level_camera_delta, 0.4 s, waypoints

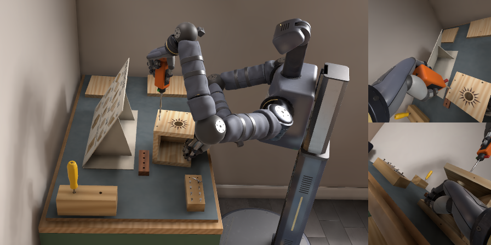R 104 1054 1341, -58 66 -48, -50 -75 -43, 0, tips 14 52 121, 22 57 126, 3 55 126, -12 50 122, -28 49 109. L -26 718 1374, 0 100 1, 77 1 -64, 36, tips 16 -19 124, 25 -70 125, 7 -70 125, -10 -43 56, -22 -42 51. Base. Camera 1093, 4 55 83, 100 -8 0

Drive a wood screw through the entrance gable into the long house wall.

R498510499501500498500t502499501i499494498m501493498r499498499l500500500 L520498551499501504485t503465489i497517495m498517494r500500500l501501501 B500500500
